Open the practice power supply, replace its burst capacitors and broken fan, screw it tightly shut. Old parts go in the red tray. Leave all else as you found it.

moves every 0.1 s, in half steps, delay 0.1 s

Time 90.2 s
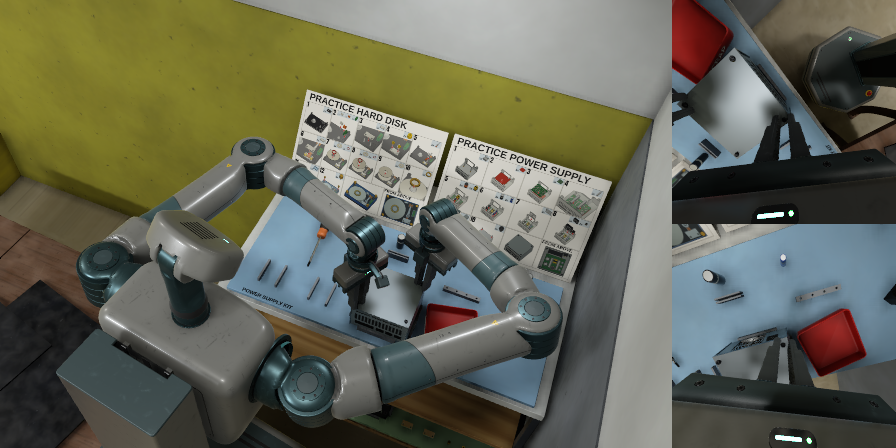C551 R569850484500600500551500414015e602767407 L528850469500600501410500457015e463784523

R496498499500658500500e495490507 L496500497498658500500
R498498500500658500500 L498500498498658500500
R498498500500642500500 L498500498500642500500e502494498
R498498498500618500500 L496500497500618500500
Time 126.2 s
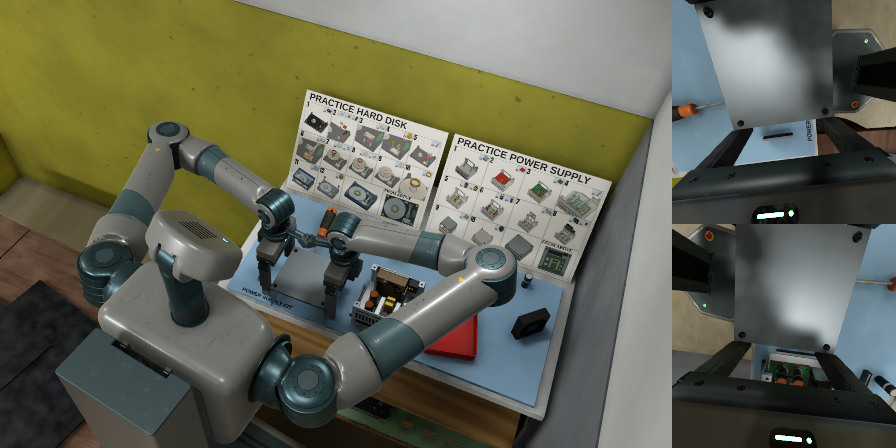C551 R518861479500600499539501592118e589773437 L478861496500600500461500408119e409794545

hold
R489500502
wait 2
R496500501 L502500498
R500500498 L496500499
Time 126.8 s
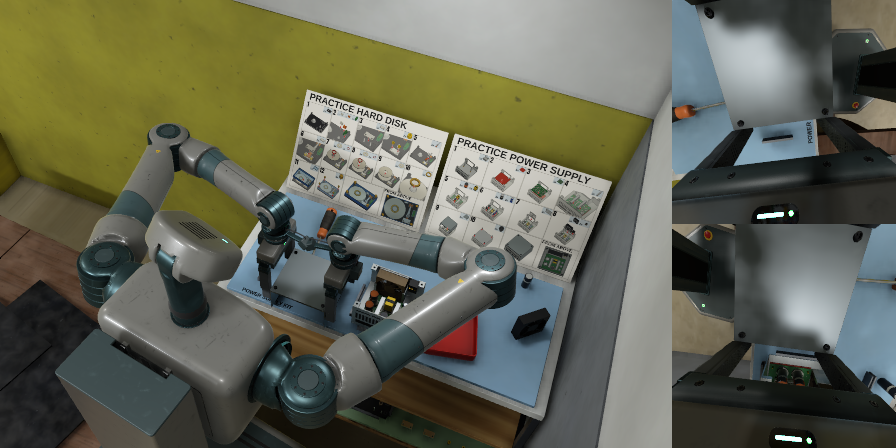C551 R518862479500600500539500592118e589774437 L478862496500600500461500408119e409795545

R505500497 L491500503
R509500495 L489500504
L489500504
R507498495 L492498501
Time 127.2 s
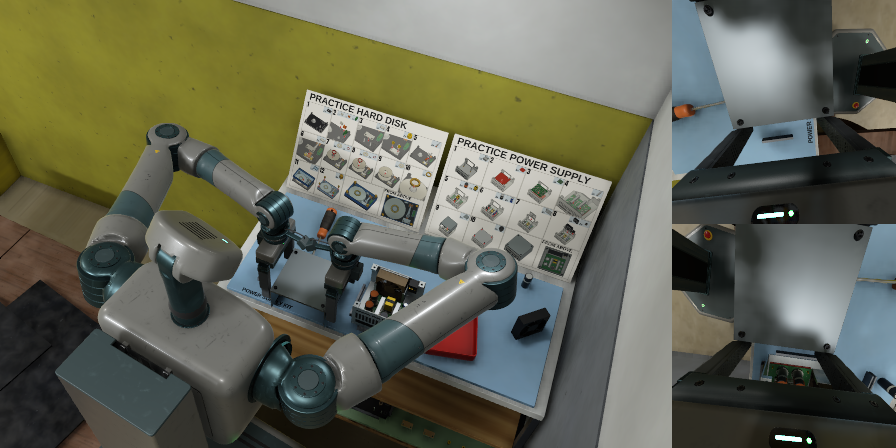C551 R519862479500600500539500592118e590774436 L477862496500600500461500408119e407795545

hold
hold
hold
hold
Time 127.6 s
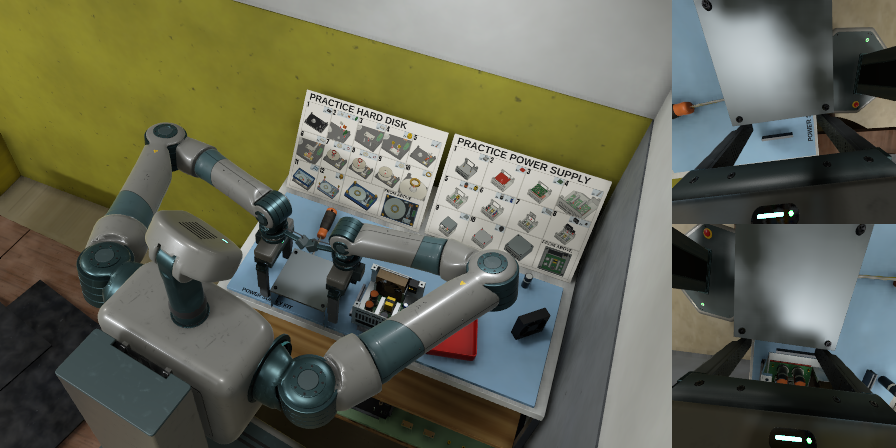C551 R520862478500600500539500592118e590774436 L476862497500600500461500408119e407795545

hold
hold
L500498498
R500498498
hold
L500500498
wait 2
R498474498 L498476498
R498448498e499464496 L498450498
R500414500e500440490 L500418498
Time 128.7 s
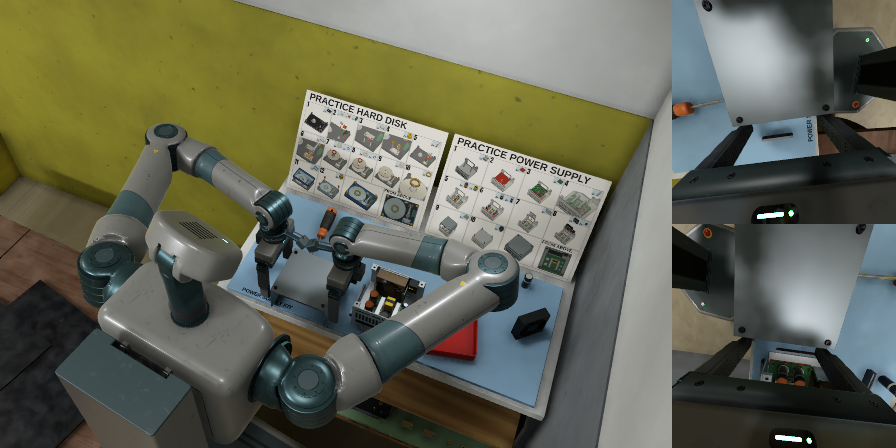C551 R520861478500600500539500592118e590772435 L476861497500600500461500408119e407793545

R502396498500504500497e501426482 L504400499500498500493
R510402500500516500500e504434476 L523402506500488500500
R520420503500534500497 L548416516500474500490
R535450508500554500500 L580444529500456500500
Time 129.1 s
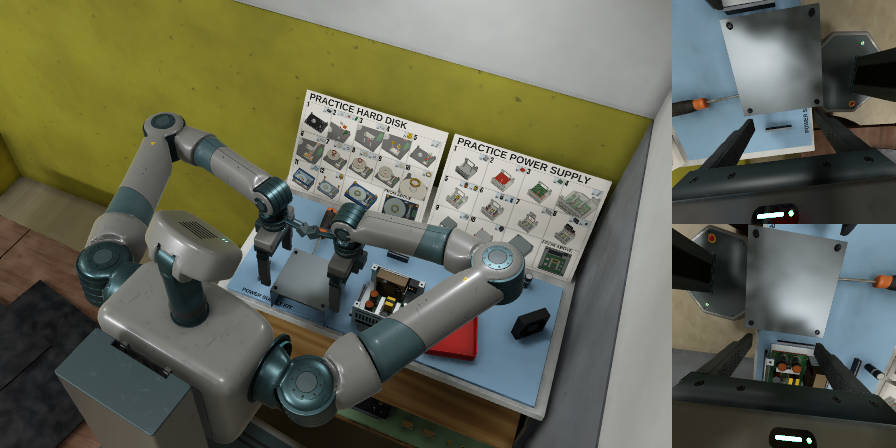C551 R521846478500600500543500590112e590761432 L478847497500600500464500407102e410784546

R547474512500570500495 L605470541500444500490
R555492513500582500500 L620488548500434500500e586488484
R559498514500588500495 L629496551502430500490e590492480
R559500512500592500500 L631500552502428500500e593494477
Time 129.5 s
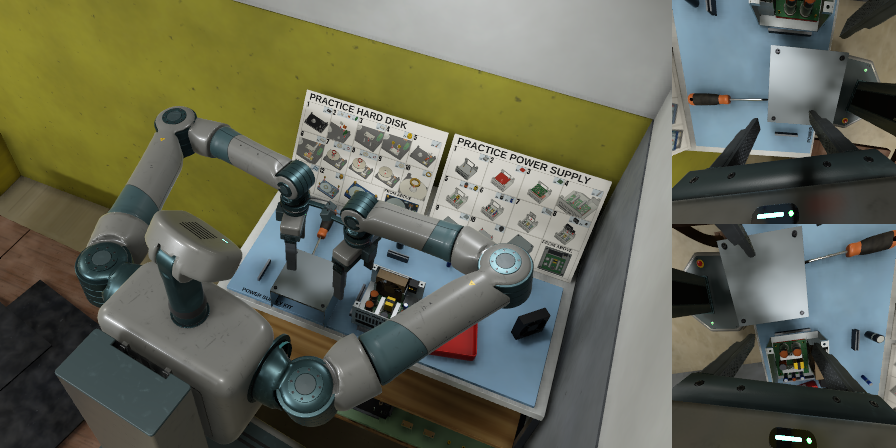C551 R528842480500600500573500569102e593760427 L494842503500600499492499400082e422781543

R561500512500594500496 L631500552502428498490e598498471
R561502514500594500500 L633500552502428498500e597500467
R561502514500594500496 L633500554502428498490e599500461
R559502514500590500500 L633502554502428498500e600498456
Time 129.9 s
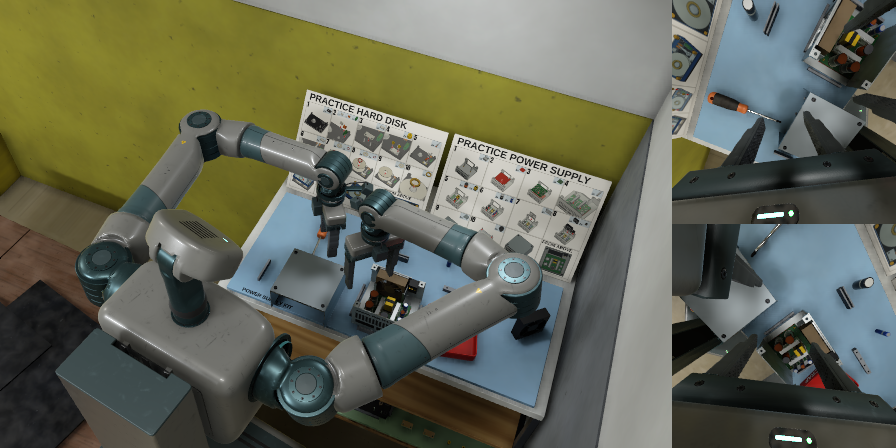C551 R538842482500600500597500525094e596760422 L515842511499600499531500405062e438780538

R555500513500586500497 L633502554502428498489e606498448
R547500512500574500500 L631502554502428498500e611498439
R539498510500562498500 L631500554502428498490e617498428
R527500506500546498500 L625502551502430498500e614500419
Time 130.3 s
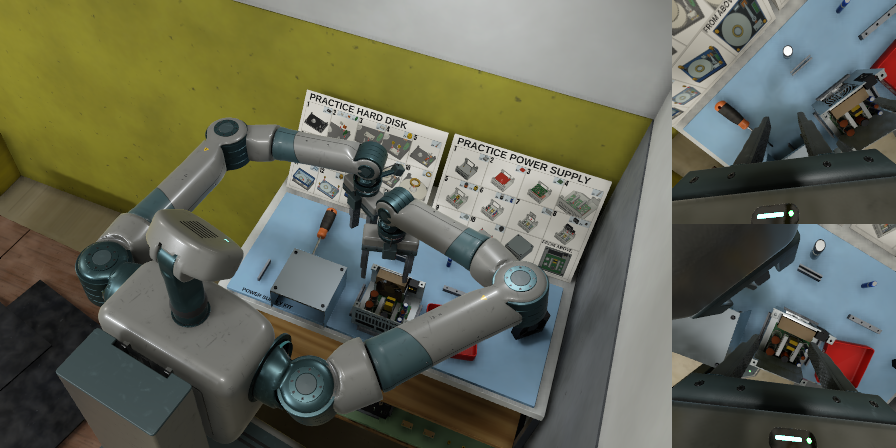C551 R546843485499600500598501480091e597760418 L536842520499600499565500424041e455779529

R520498503500534498500 L620502550505434497495e622500408
R512496502500520500500 L604510543505442497500e613502405
R504498501 L589526537505450497500
R500498500500504500500 L561542526502464498500
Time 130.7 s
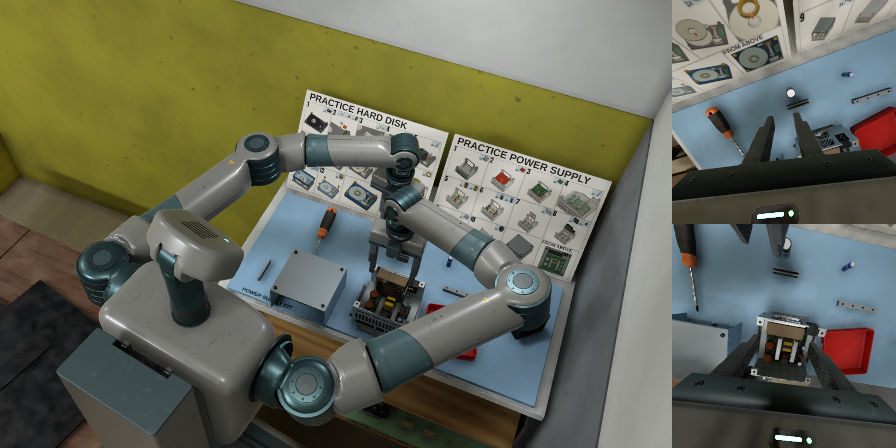C551 R550843485500600500592500462091e598760417 L555843527499600499587500450036e472779515

L534550516
L511544508
hold
hold
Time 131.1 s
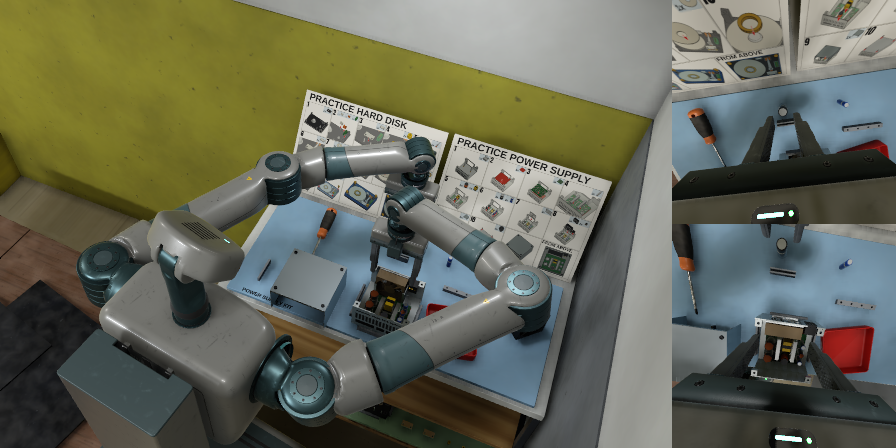C551 R550843485500600500592500461091e598760417 L561850530499600499592500461036e479783509

L496502499502500498500
hold
hold
hold
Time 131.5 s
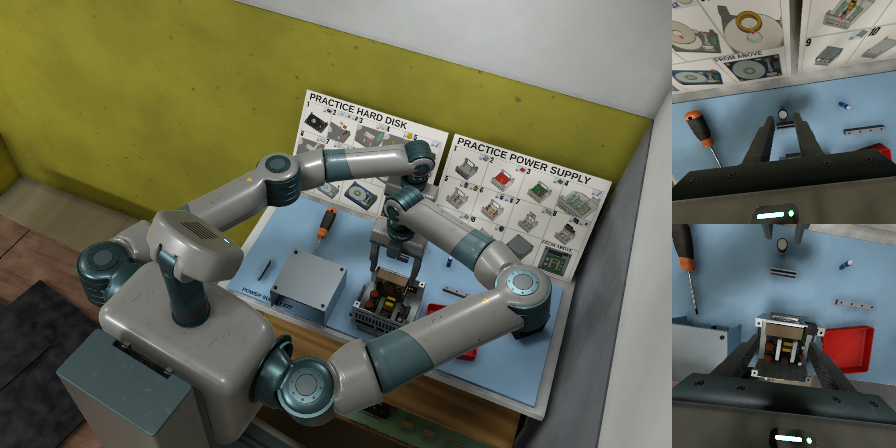C551 R550843485500600500592500461091e598760417 L561851530500600500592500461036e478783509

hold
hold
R496498499 L494498497
R494498499 L492498497
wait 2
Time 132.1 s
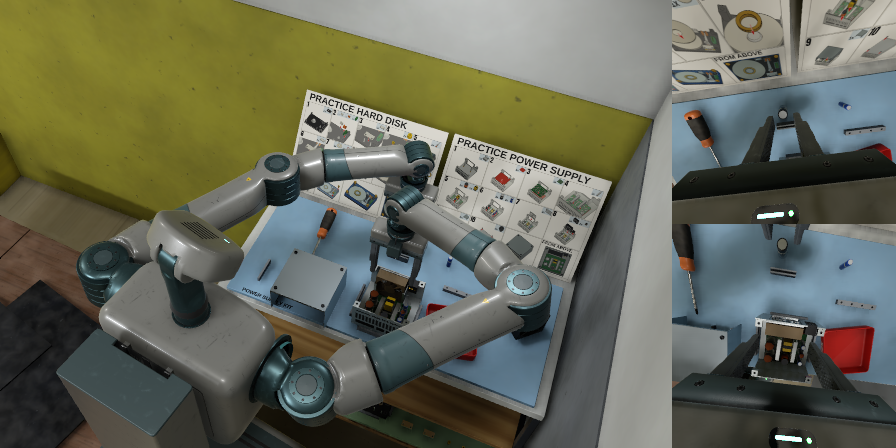C551 R550843485500600500592500461091e598760417 L561851530500600500592500461036e478783510

L494496499
hold
hold
R498518500
R498540502
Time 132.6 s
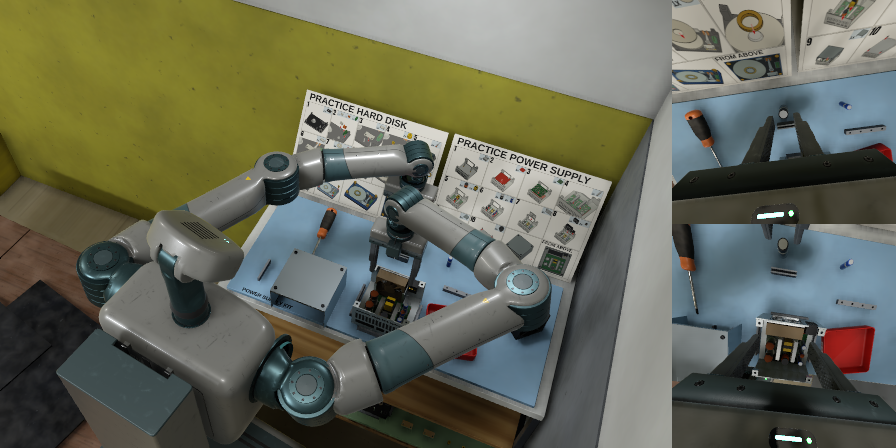C551 R550843485500600500592500461091e598760417 L561851530500600500592500461036e477783510

R498562502
R498568502500502498500
R498560502e500532514
R496546501e500526510
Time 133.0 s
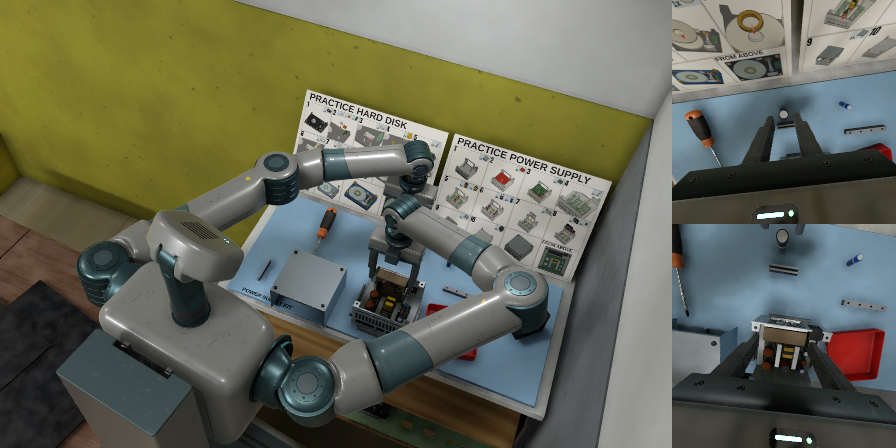C551 R550853486500600500592500460091e598766419 L561851530500600500592500461036e477783510

R496526499e499514508
Re499506504
hold
hold
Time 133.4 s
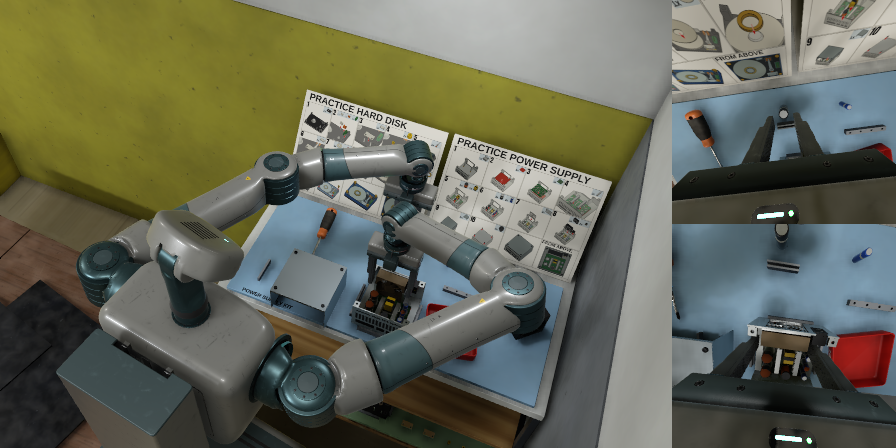C551 R550857486500600500592500460091e598767420 L561851530500600500592500461036e477783510

hold
R498498500500500500478
hold
hold
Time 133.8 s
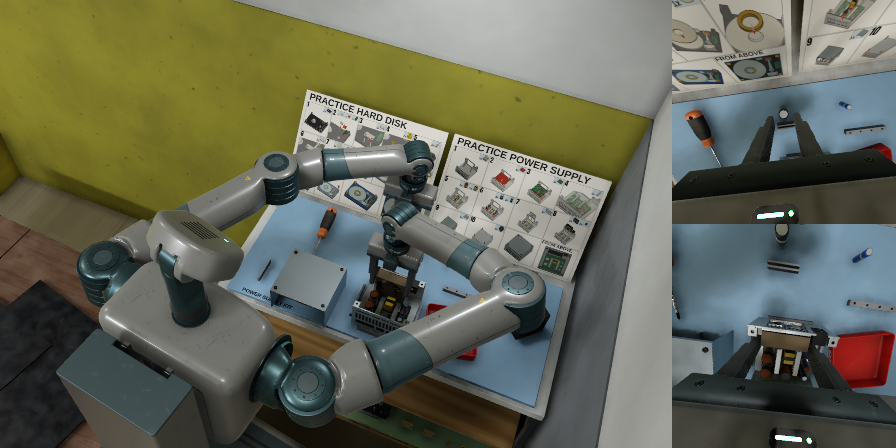C551 R550857486500600500592500460077e598767420 L561851530500600500592500461036e477783510

hold
hold
R498494500
R498492500
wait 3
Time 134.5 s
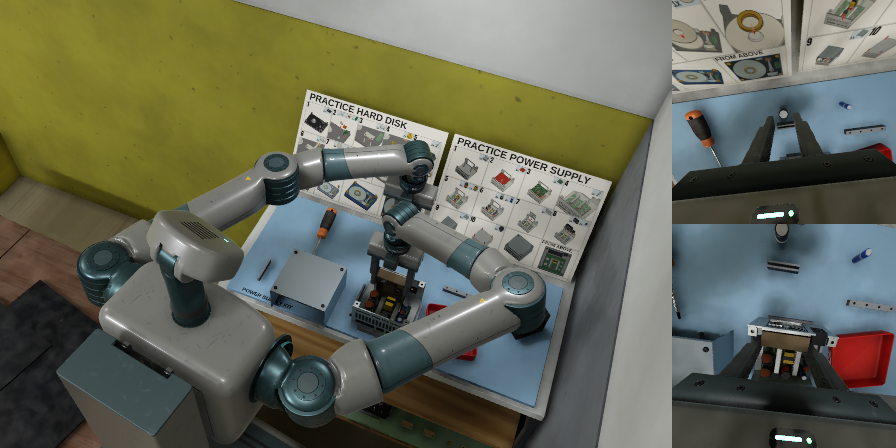C551 R550856486500600500592500460077e598767420 L561851530500600500592500461036e477783510

hold
R498472500
R498448500
R498416500
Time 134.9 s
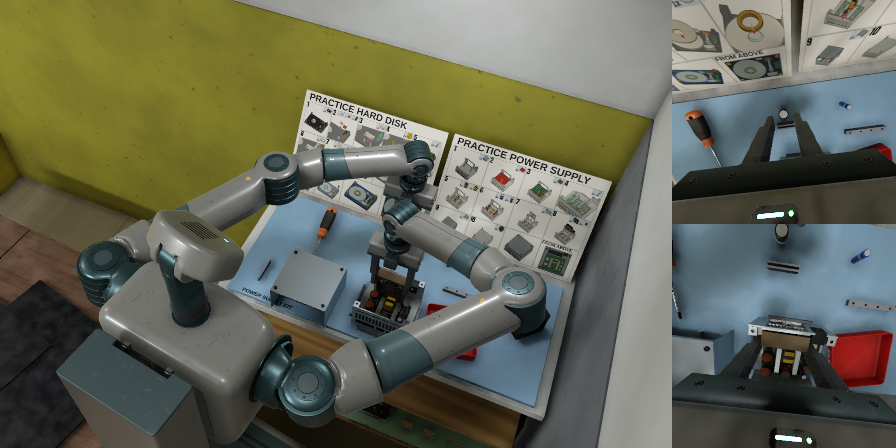C551 R550853486500600500592500460077e598765419 L561851530500600500592500461036e477783510

R496396499
R498384500
R503382496502498500500e493440481
R527398482500494500500
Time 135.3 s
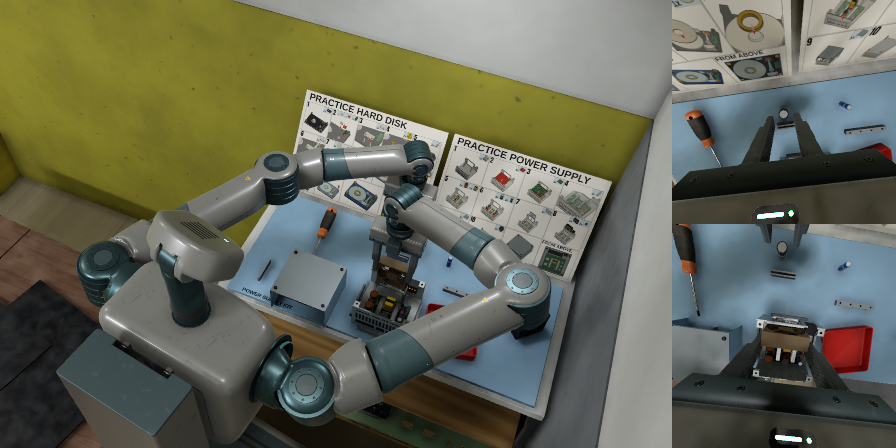C551 R550837486500600500592500460077e597757417 L561851530500600500592500461036e477783510

R558420467500488500500
R589452452500484500500
R611480441500480500500
R622498435500478500500
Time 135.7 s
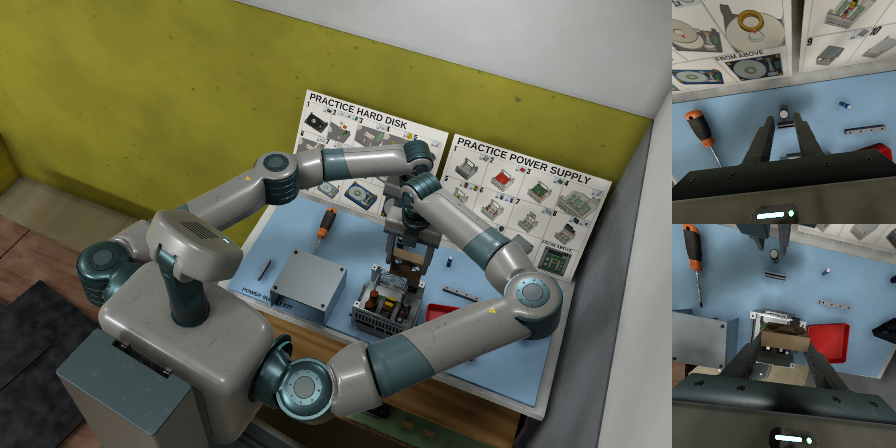C551 R561827480500600501595501467077e600755404 L561851530500600500592500461036e477783510

R622508435500478498500e526528401
R615520438498480498500
R604536444498482498500
R578562458498486498500
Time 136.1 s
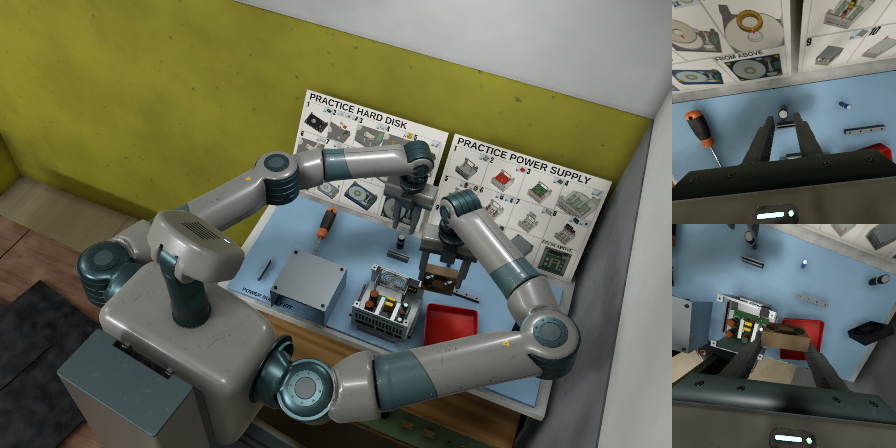C551 R580830470500600500598501478077e604760389 L561851530500600500592500461036e477783510

R551582472500490498500
R527598486
R509600493e506542501
R501592496e503534509
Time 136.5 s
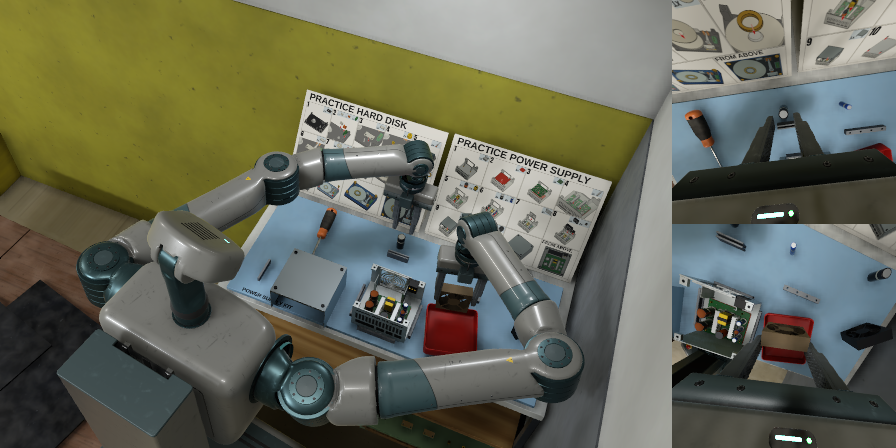C551 R587844467500600500598500483077e606767385 L561851530500600500592500461036e477783510

R496578497
R496558497
R496538499
R498520500
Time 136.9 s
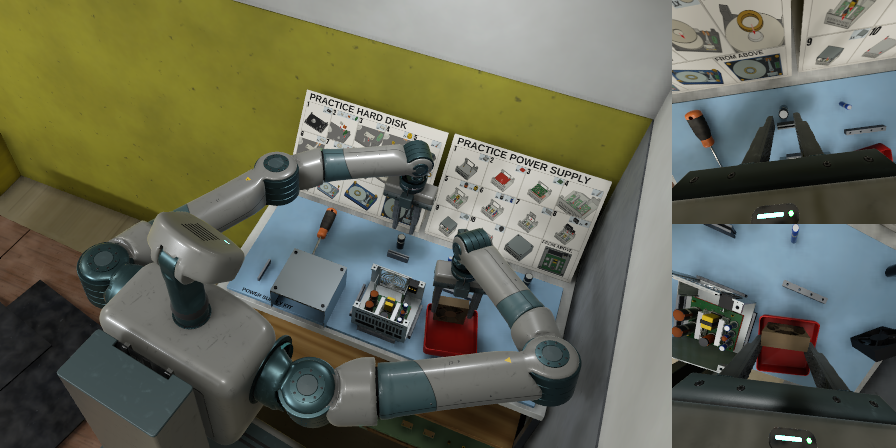C551 R587855467500600500598500483077e606771385 L561851530500600500592500461036e477783510

hold
hold
hold
R498498500500500500513
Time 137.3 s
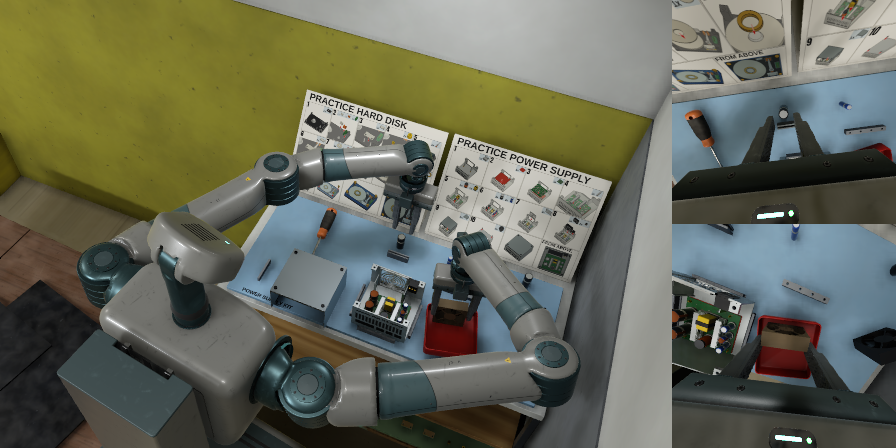C551 R587857467500600500598500483077e606771385 L561851530500600500592500461036e477783510

hold
hold
hold
hold
hold
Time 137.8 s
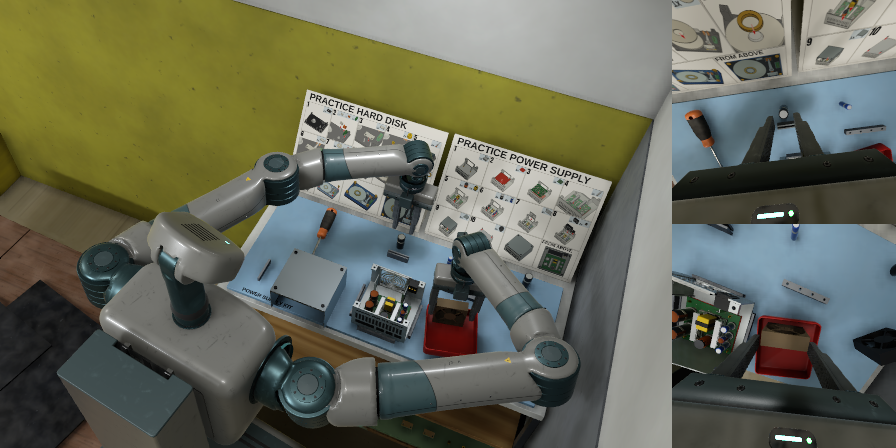C551 R587857467500600500598500483090e606771386 L561851530500600500592500461036e477783510

R496474499
R498448498
R511418498500496500500
R529408495498490500500
R564426490496480499500
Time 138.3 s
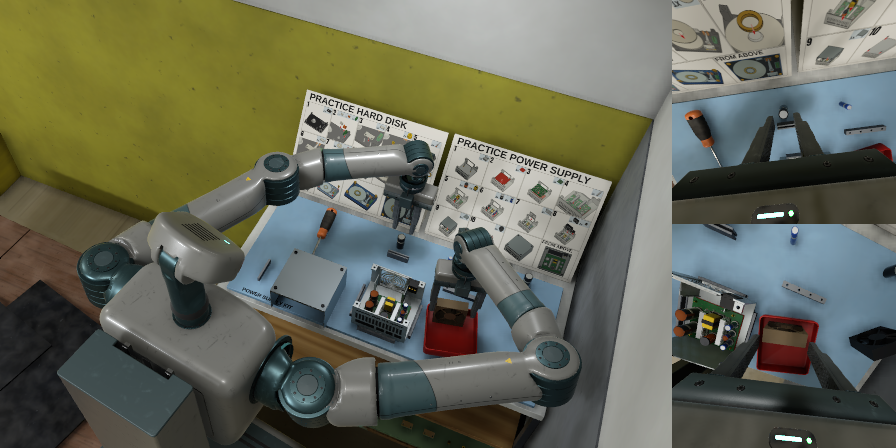C551 R588849467500600501599500483090e606768384 L561851530500600500592500461036e477783510

R600456486494470499503e500488486
R627482480494464499500e502500490
R641496478492460499500e501502494
R644502477492458499500e501510504
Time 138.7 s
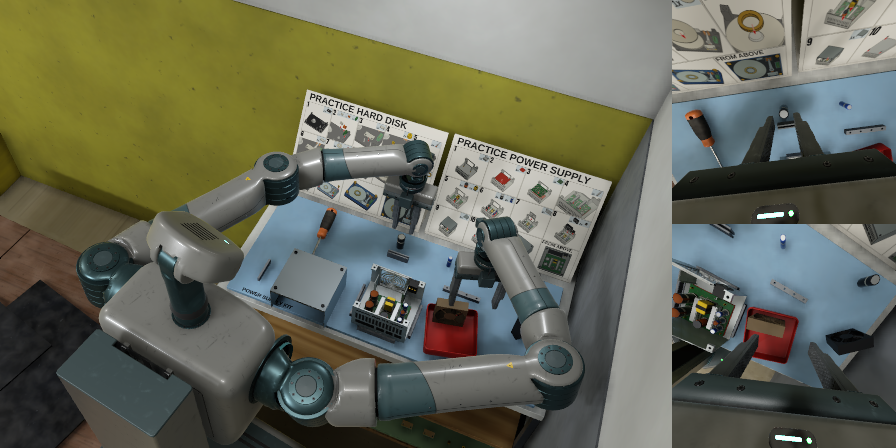C551 R603842465500600498600500499093e606767381 L561851530500600500592500461036e477783510

R643502479492458497500e500508512
R641502480494460497500e500508522
R633502481494462497500
R612502482494468497500
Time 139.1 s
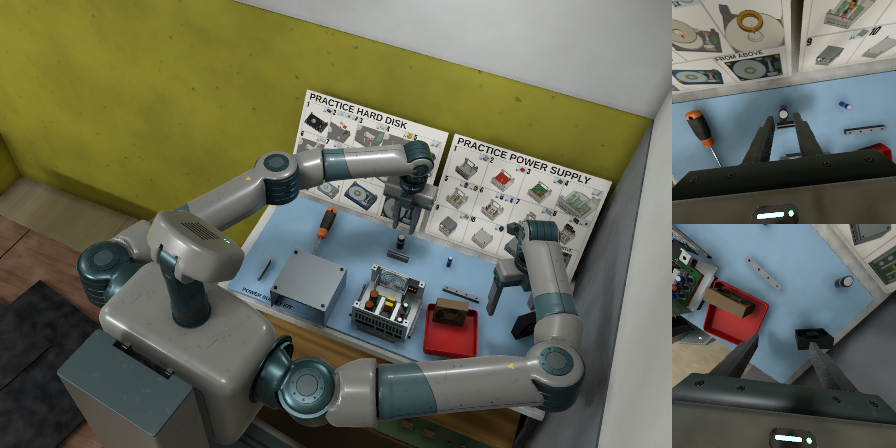C551 R626843462501600494598501521093e606768383 L561851530500600500592500461036e477783510

R585500486494474497500
R552498490
R525498496
hold
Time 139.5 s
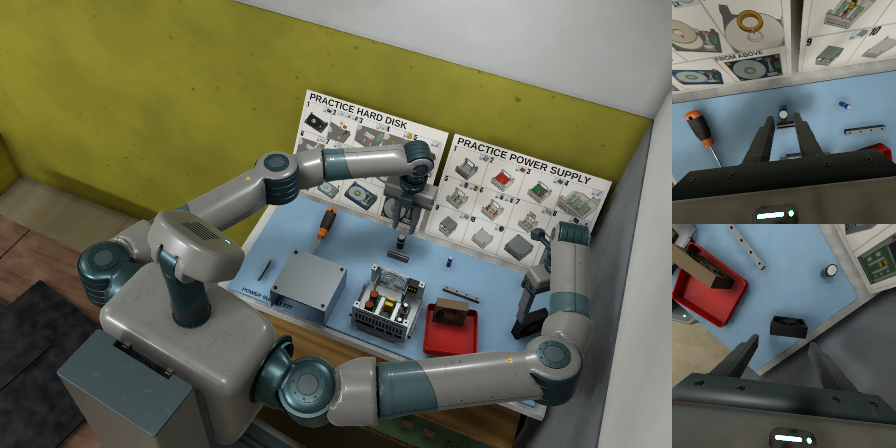C551 R639843459502600492594501534093e606769385 L561851530500600500592500461036e477783510

R500498500500498498500
hold
hold
hold
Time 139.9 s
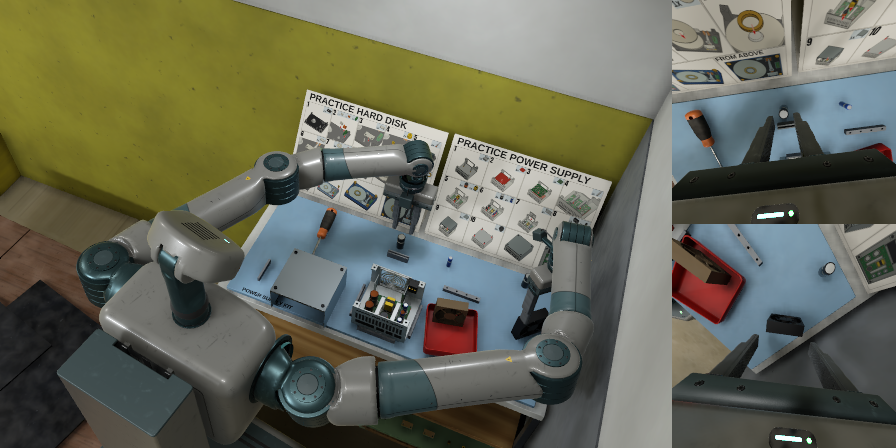C551 R640843459503600492594500535093e606769386 L561851530500600500592500461036e477783510

R496514499
R496530499
R496544501
R496548501500498498500
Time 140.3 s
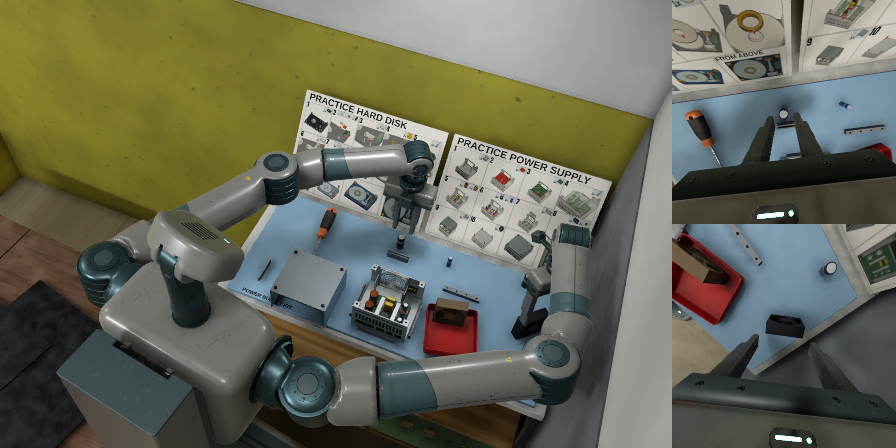C551 R640847460503600492594500535093e606771386 L561851530500600500592500461036e477783510

R496546501
R496542499e500512512
R496538499e500512512
R496532499
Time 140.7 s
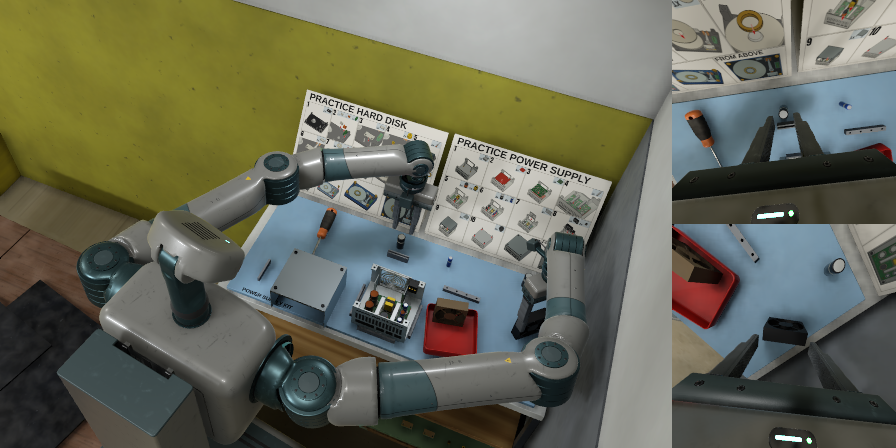C551 R640855460503600492593500536093e606773386 L561851530500600500592500461036e477783510

R498520500
hold
R498502500
hold
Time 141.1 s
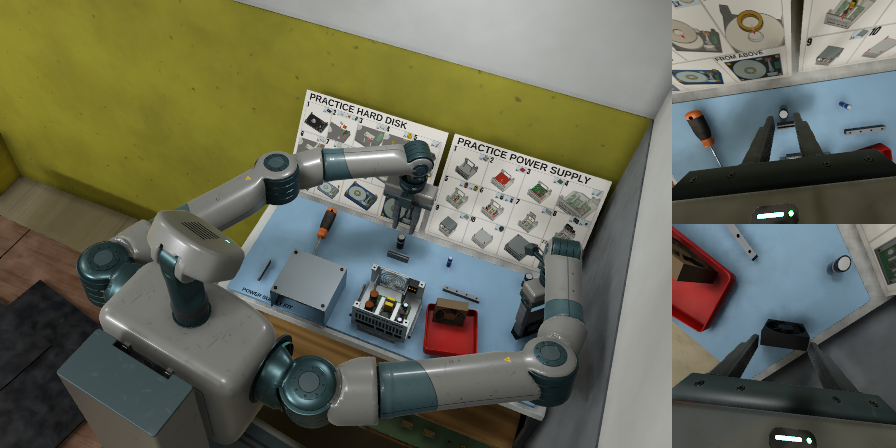C551 R640858460503600492593500536093e607774387 L561851530500600500592500461036e477783510

hold
R496498497500500500476
hold
hold
hold
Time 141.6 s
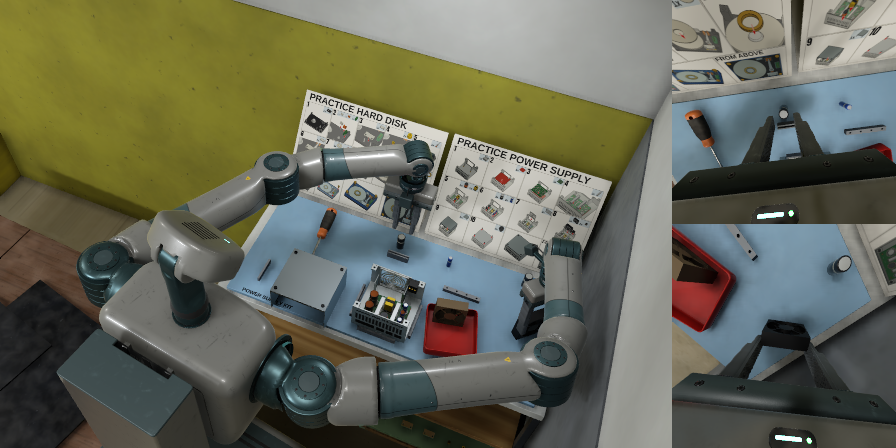C551 R640858460503600492593500536077e607774387 L561851530500600500592500461036e477783510

R498484500
R498462500
R498430500
R496404499
R492386501500502500500
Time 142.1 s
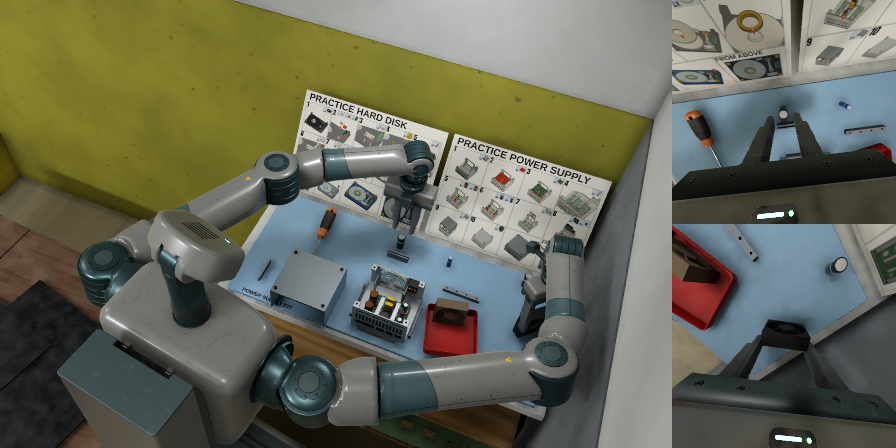C551 R640852460503600492593500536077e606771386 L561851530500600500592500461036e477783510

R484378501e495454507
R462388508500508500500e493454505
R428412519500516500500e494460511
R394442527500526500500e494470511
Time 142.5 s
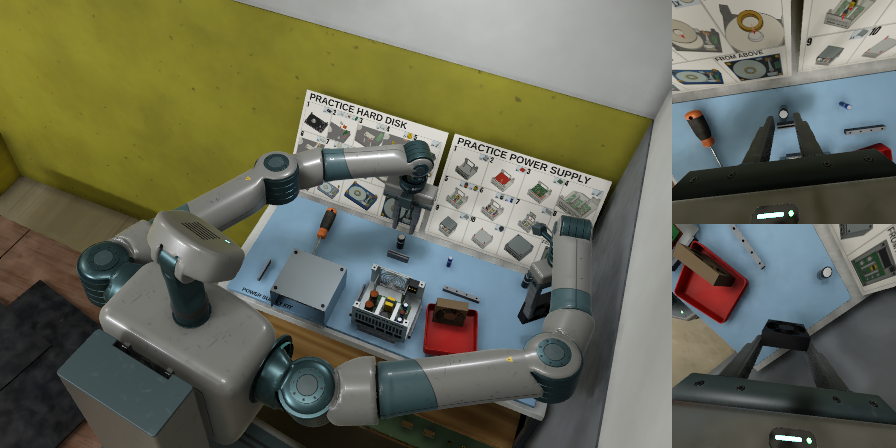C551 R637834461503600492594499534077e606764385 L561851530500600500592500461036e477783510

R371468534500530500500
R360486536500534502500
R356494537500534502500
R354496539500536502500e493488541
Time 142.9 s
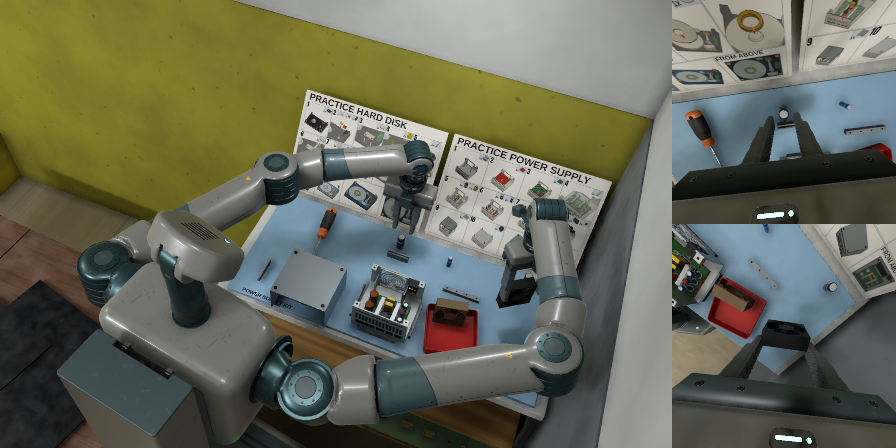C551 R618829466503600492598499518077e605762387 L561851530500600500592500461036e477783510

R352498539500534502500e492486549
R352496539500536502500e489482553
R352498539500534502500e486482559
R354498537500536502500
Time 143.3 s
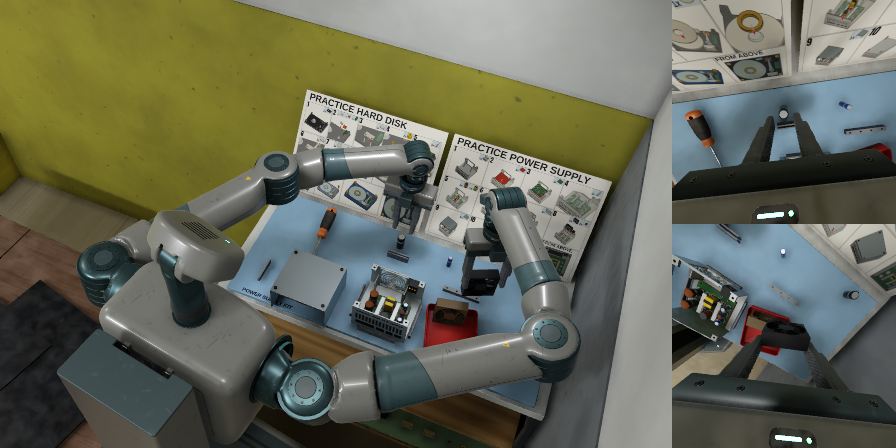C551 R596829472501600491600499499077e604759394 L561851530500600500592500461036e477783510

R354498539500534502500
R354496539500536502500
R352496539500534502500e475482581
R354498537500534502500e470478582
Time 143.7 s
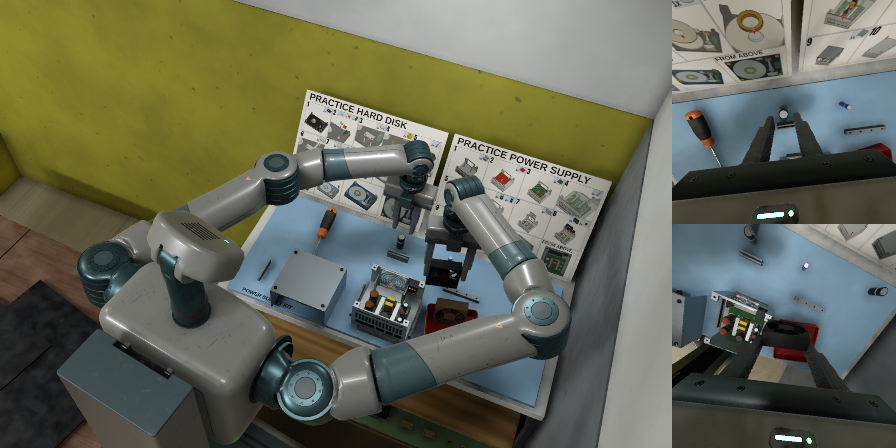C551 R574829479499600491598499480077e600756406 L561851530500600500592500461036e477783510

R360498536500534500500
R381506531502528500500
R416518521502520500500
R449524512502512502500
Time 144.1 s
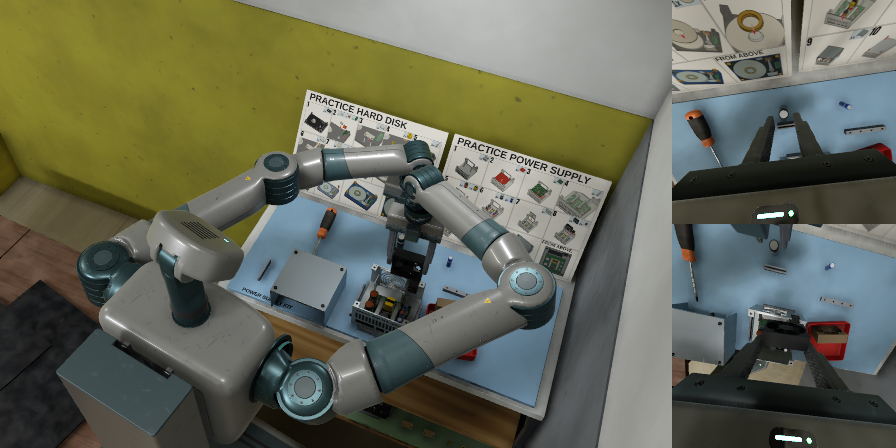C551 R553830484498600492593499464077e596753417 L561851530500600500592500461036e477783510

hold
R490510500
hold
hold
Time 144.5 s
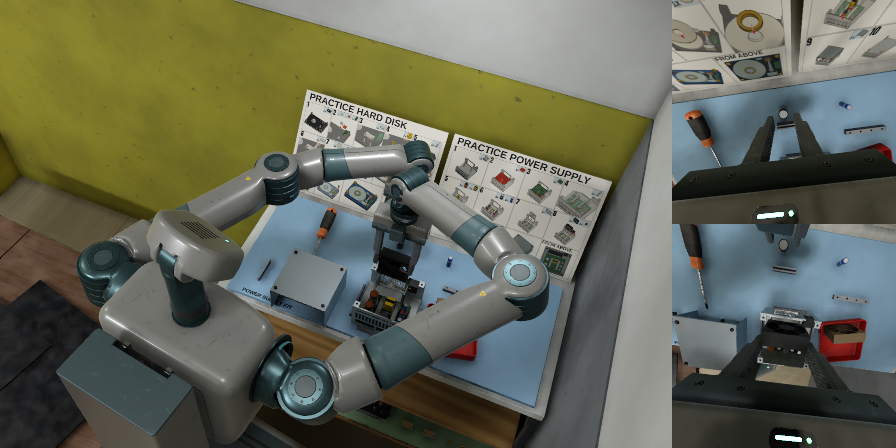C551 R549833485496600492592500460077e595754419 L561851530500600500592500461036e477783510

hold
hold
hold
R498512500
R498526500500500498500
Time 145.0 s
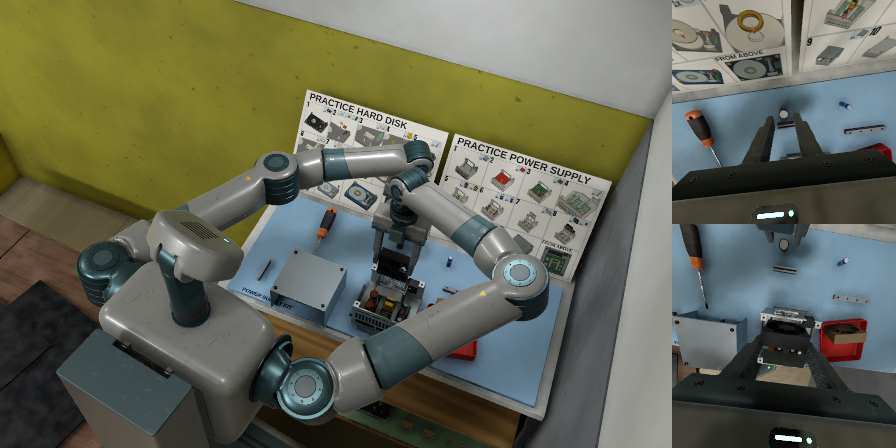C551 R549833485496600492592500460077e595754419 L561851530500600500592500461036e477783510

R498540500
R498546500
R498544500
R498538498e501520508
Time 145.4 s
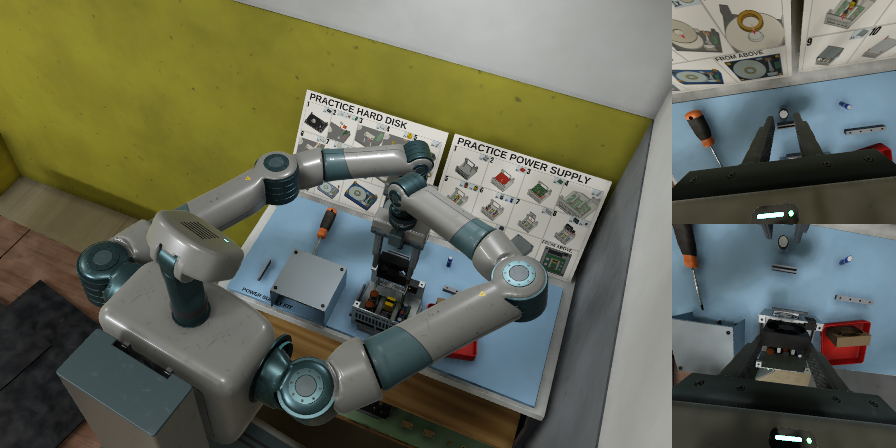C551 R549839486497600492592500460077e596758420 L561851530500600500592500461036e477783510

R498524498e499512508
hold
R496502499
hold
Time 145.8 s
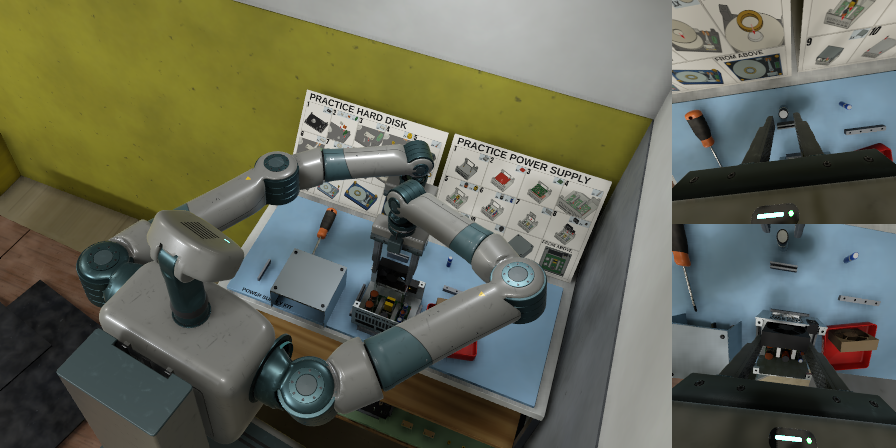C551 R549843485497600492592500460077e596759420 L561851530500600500592500461036e477783510

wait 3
R498498500
R498500498
R498504498
R498506498
R498510500
